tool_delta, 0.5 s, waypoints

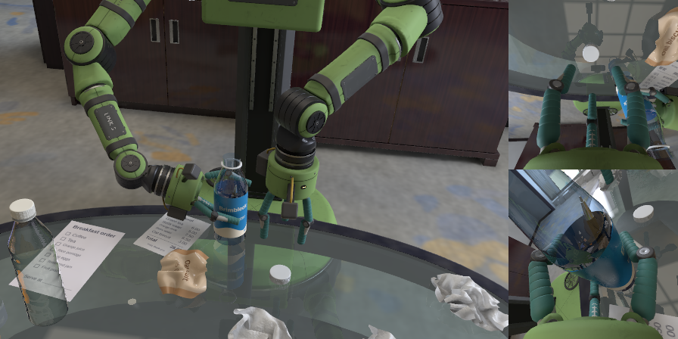R 1 594 796, 96 26 -12, -12 0 -99, 85. L 79 552 680, -3 100 1, -92 -2 -38, 62. Camera 666, 3 54 84, 100 -5 0

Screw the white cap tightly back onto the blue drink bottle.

R500500500500500500494 L506499573503502535500
